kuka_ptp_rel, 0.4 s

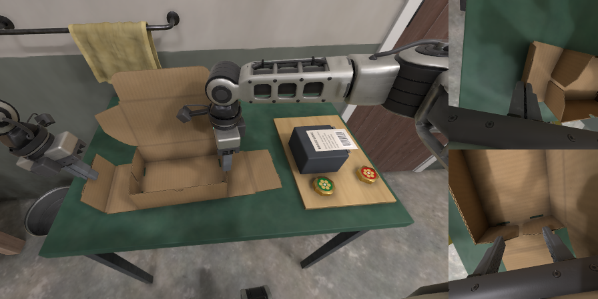R joints 83 23 -96 95 81 -81 -19, 436 -55 81, 2 0 -100, 100 4 2, 64. L joints 93 64 -115 98 -73 58 -154, 430 279 66, 1 -33 -94, 1 -94 33, 1. Torso joints 398. Base. Head -8 50. Camera 115 -10 487, 64 -9 -76, -14 -99 0

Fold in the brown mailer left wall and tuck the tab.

R: GRIP(64.3)
L: PTP_REL {A1 5.31, A2 -4.61, A3 -1.69, A4 4.77, A5 -8.65, A6 5.62, A7 13.81}
L: GRIP(0.0)
